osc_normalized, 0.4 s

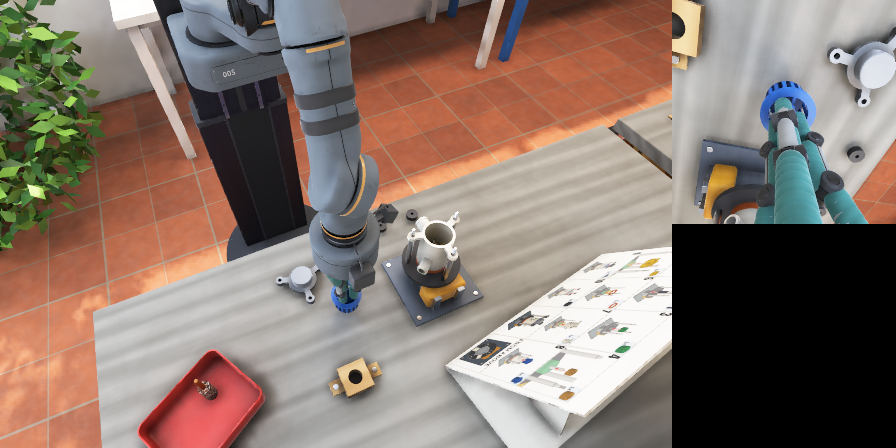R 595 32 919, 0 0 -100, -50 -86 0, 8. Base. Camera 894 -88 1581, -55 20 -81, 39 92 -4

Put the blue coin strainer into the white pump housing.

[-0.002, 0.117, 0.553, 0.000, 0.000, 0.000, 0.99, 0.000, 0.000, 0.000]
